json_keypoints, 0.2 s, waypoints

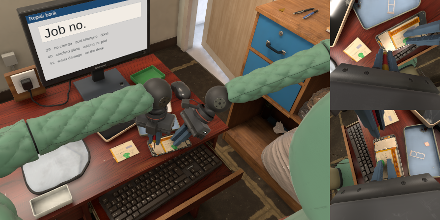R 606 -190 21, 12 67 -74, 99 -17 1, 13. L 621 -112 57, 1 1 -100, -77 -63 -1, 13. Base. Camera 95 211 824, 58 -40 -71, -53 -85 4
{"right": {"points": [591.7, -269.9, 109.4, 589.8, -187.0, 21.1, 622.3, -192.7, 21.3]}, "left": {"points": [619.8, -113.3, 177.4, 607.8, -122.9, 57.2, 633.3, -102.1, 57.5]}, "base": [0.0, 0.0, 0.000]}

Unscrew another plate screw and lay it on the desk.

{"right": {"points": [591.5, -269.2, 103.9, 589.0, -187.1, 14.9, 621.5, -192.7, 14.9]}, "left": {"points": [621.5, -109.9, 177.9, 613.6, -117.5, 57.9, 629.1, -104.9, 57.8]}, "base": [0.0, 0.1, 0.000]}
